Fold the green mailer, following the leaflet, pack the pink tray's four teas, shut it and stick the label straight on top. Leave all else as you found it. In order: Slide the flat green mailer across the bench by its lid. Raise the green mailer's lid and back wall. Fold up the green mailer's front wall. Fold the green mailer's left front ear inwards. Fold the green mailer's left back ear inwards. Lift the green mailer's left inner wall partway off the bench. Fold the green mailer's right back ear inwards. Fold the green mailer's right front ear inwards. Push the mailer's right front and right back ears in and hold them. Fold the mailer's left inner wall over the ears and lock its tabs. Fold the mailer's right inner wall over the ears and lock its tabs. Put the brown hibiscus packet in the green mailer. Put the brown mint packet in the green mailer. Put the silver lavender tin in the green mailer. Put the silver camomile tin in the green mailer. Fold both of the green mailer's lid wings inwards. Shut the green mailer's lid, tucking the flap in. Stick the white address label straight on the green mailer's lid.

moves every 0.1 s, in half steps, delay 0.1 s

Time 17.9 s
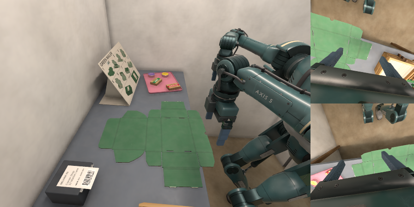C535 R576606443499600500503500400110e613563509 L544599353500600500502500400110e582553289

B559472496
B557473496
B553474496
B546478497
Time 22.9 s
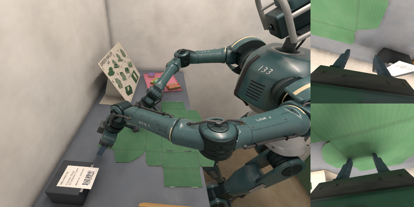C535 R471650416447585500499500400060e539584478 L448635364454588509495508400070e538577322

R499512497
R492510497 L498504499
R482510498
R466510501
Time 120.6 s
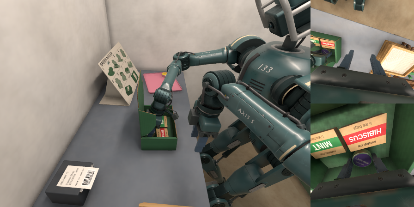C535 R495648396475597500501500400059e537584466 L534603341491600500500500400051e574559275

hold
R500496500
R504480501
R512458501
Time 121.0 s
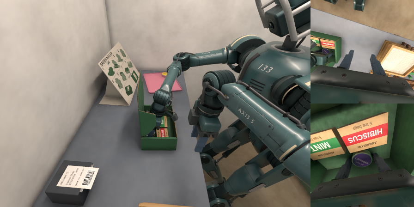C535 R495649395475597500501500400065e537585465 L534603341491600500500500400051e574559275

R521422502
R529398510
R536396544
R540418580500500500500
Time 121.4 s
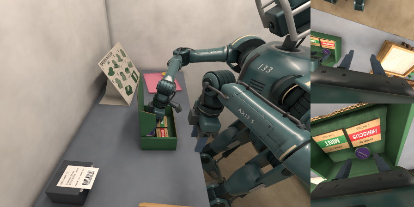C535 R500632397474597500501500400065e536575472 L534603340491600500500500400051e574559275

R537452612
R533478629500500500515
R531494640501504498500
R532498641501510498500
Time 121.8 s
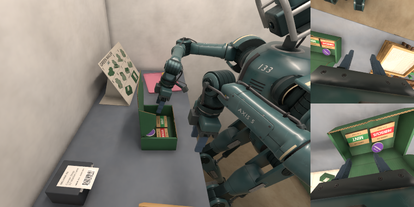C535 R507622420473596499501500400074e546571497 L534603341491600500500500400051e574559275

R531502640501516498500
R528504640501520498500
R524508639501522498500
R522510638501524498500
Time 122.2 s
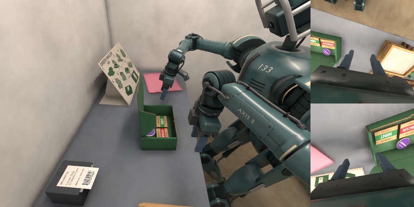C535 R512623449474597503489500401080e564571517 L534603341491600500500500400051e574559275

R522514638500524500500
R519514639500524500500
R519514639501522498500e599488543
R519514639501522498500
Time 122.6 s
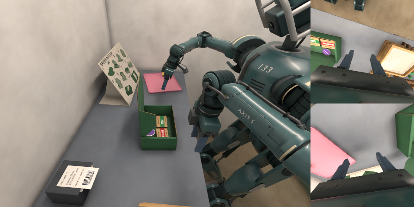C535 R516625478475597507473499404080e586571529 L534603341491600500500500400051e574559275

R519514639502522501500
R520514637502524501500
R517512638500524500500
R517512638500522500500
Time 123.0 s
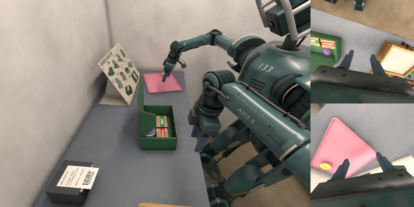C535 R519628507476597511457500410080e603569533 L534603341491600500500500400051e574558275

R517514638501522498500
R519514636503522499500
R518512633500520500500
R518510623500516500500
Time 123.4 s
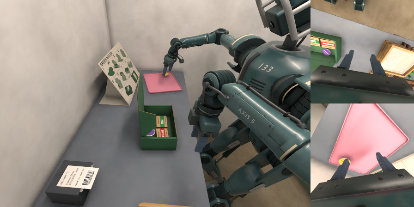C535 R522631532479597514445500416080e609568534 L534603341491600500500500400051e574558275

R513508594
R507506561
R504504529
hold
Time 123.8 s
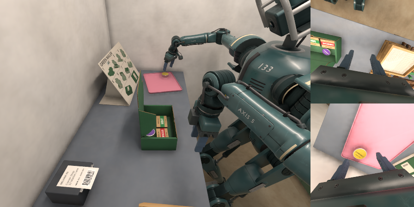C535 R525633554480597515440500420080e610568534 L534603341491600500500500400051e574558275

hold
hold
hold
R496514502
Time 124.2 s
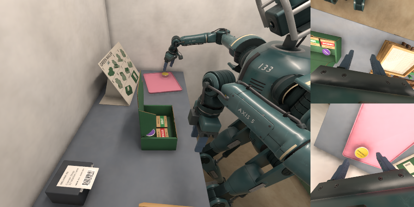C535 R525633554480597515440500420080e610568534 L534603341491600500500500400051e574558275

R493532507
R490558515
R486574520
R489568517
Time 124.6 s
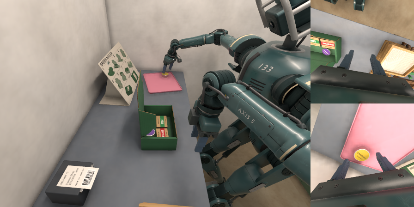C535 R523643557480597515440500420080e606570534 L534603341491600500500500400051e574558275

R492546512
R497520505
R499506502
hold
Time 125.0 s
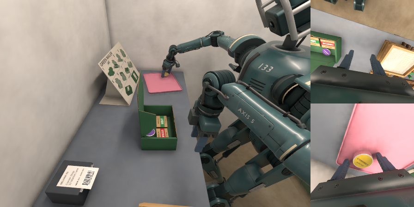C535 R522650558480597515440500420080e603571533 L534603341491600500500500400051e574558275

R500500500502500501497
hold
R500500500500502500497
hold
R500500500500500500497
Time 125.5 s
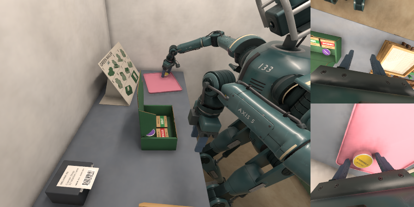C535 R522650558479597516439500421075e603571533 L534603341491600500500500400051e574558275

R500500500
R500500500500500500497
hold
R500500500500500500497
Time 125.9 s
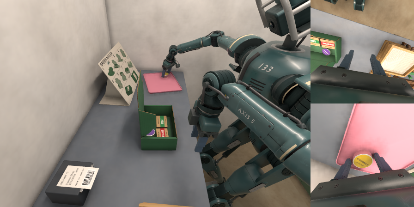C535 R522650558479597516439500421069e603571533 L534603341491600500500500400051e574558275

hold
R500500500500500500497
hold
R500500500500500500497
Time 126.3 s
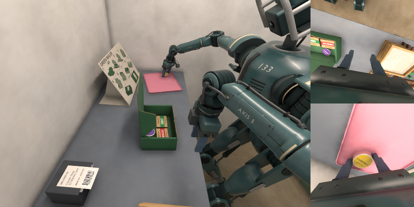C535 R522650558479597516439500421063e603571533 L534603341491600500500500400051e574558275

hold
R500500500500500500497
hold
R500500500500500500497
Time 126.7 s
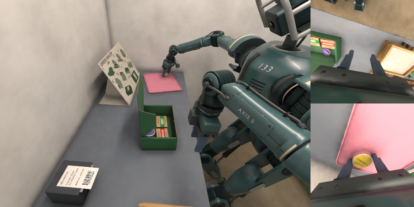C535 R522650558479597516439500421057e603571533 L534603341491600500500500400051e574558275

hold
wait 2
R500482500
R500458500
R499420497
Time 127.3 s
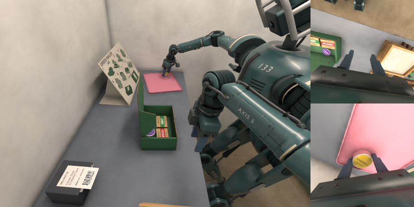C535 R522647558479597516439500421057e603571533 L534603341491600500500500400051e574558275

R498394489500496500500
R494396455498488499500
R490416418498482499500
R488452386500478500500
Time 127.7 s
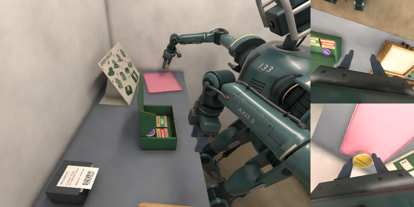C535 R521628552479597514444500417057e608569534 L534603341491600500500500400051e574558275

R487480370500478500500
R487498363500478500500
R484502361498476499500
R485500362498476499500
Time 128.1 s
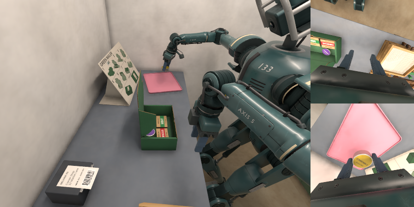C535 R519623525476596512457500410057e607568534 L534603341491600500500500400051e574558275

R485498362498476499500e448500494 Le502500501
R487498363500478500500
R484496363500478500500
R486502360498478499500
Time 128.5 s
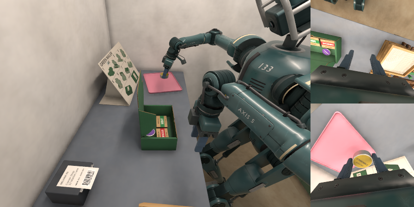C535 R516622497475596508473501404057e597569532 L534603341491600500500500400051e574558275

R485500362497476501500
R485498362499476502500
R484498363500476500500e400500451
R481500364500478500500
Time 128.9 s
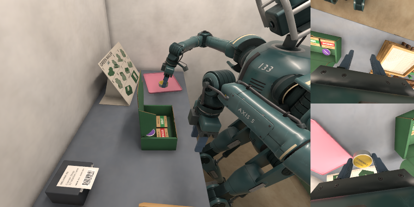C535 R514622468474597503489500401057e579571526 L534603341491600500500500400051e574558275

R478500366500480500500
R470504366
R463508366497494501500
R459512373
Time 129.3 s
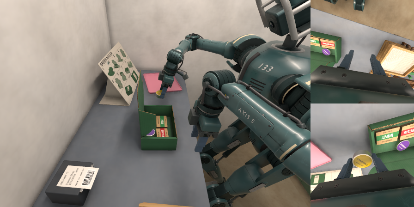C535 R509623439474597500500501400057e557571511 L534603341491600500500500400051e574558275

R458514384500500500500
R466510411
R478506444
R488502475
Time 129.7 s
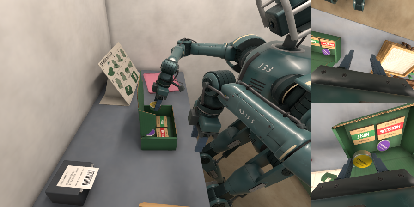C535 R502625417475597501501501400057e541573488 L534603340491600500500500400051e574558275

hold
hold
hold
R497512501
R493528500
